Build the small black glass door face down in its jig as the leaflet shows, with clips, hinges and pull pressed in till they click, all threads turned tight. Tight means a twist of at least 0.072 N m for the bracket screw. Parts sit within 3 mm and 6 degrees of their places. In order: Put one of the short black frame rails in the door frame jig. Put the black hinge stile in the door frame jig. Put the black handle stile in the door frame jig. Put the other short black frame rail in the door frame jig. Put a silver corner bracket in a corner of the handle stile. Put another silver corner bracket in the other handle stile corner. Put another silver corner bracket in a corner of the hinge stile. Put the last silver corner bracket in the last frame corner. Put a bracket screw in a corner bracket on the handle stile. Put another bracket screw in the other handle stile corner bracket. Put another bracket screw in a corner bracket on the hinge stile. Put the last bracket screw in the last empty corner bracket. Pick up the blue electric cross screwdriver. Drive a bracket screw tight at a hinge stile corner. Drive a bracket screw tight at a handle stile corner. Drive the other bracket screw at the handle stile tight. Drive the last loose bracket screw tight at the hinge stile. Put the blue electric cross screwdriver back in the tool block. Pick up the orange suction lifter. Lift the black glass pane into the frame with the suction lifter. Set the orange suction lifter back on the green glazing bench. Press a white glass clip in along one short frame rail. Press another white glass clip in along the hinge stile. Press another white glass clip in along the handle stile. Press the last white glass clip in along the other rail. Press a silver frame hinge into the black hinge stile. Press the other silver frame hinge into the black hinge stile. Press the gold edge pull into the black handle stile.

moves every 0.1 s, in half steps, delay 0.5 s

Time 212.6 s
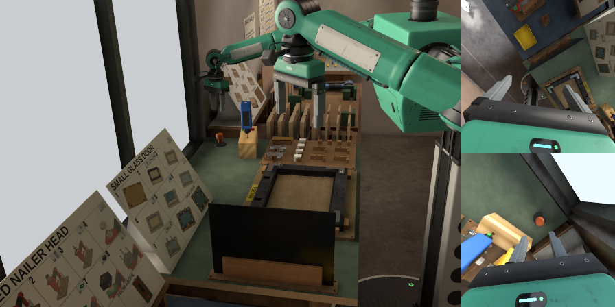C524 R472673742500600499432501573046e563594742 L528593494501600500443500582110e599572443

hold
hold
hold
R503498501
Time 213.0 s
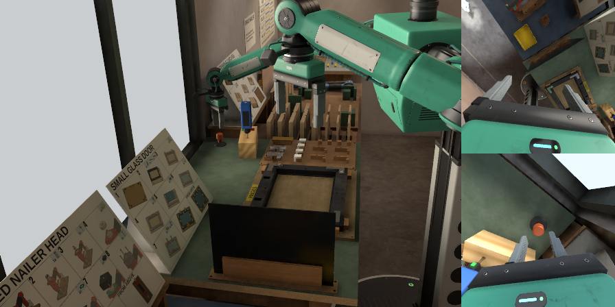C524 R471692742500600500448500585046e559604736 L528593494501600500443500582110e599572443

hold
hold
hold
R505516502
R506536504499500498500
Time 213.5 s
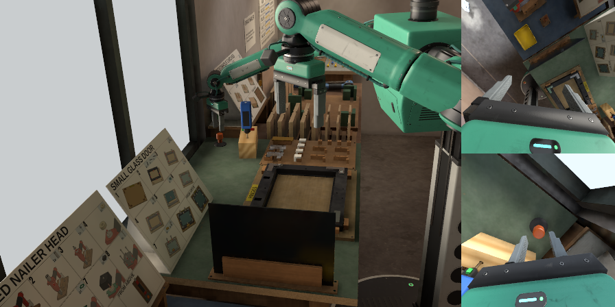C524 R472693743499600500448500585046e559604737 L528593494501600500443500582110e599572443

R505542502
R502536499
R503532501
R502530499
R504530498
R502526499
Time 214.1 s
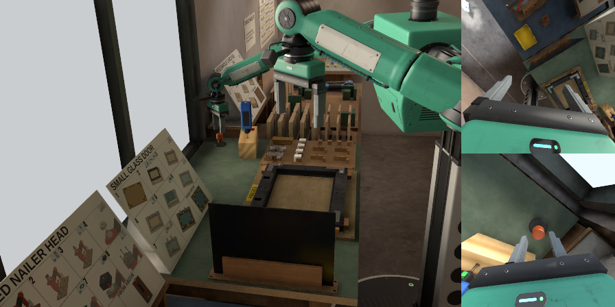C524 R472698743500600500448500585046e558608734 L529593494500600500443500582110e599572443

R502514499
R502504499
hold
R503498501500500500460
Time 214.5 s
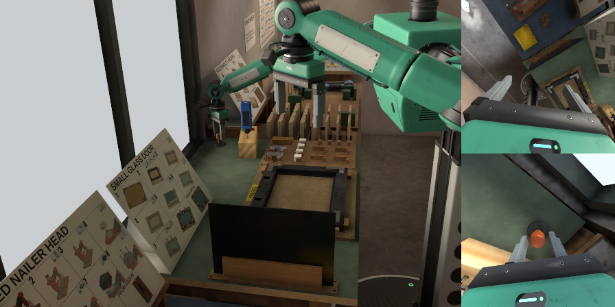C524 R472705743500600500448500585046e556612732 L528593494501600500443500582110e599572443

R502498499500500500460
R502498499500500500467
hold
hold
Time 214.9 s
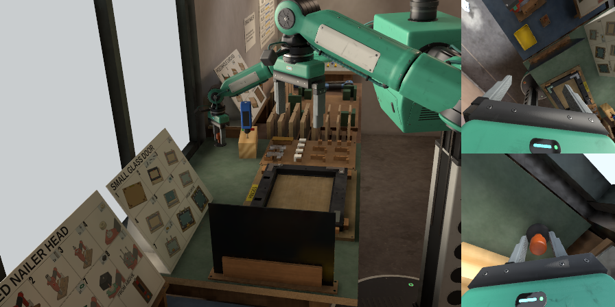C524 R472708743500600500448500585046e556613731 L528593494501600500443500582110e599572443

hold
R504472498497500499500
R504446496496502497500
R506430490494504496500
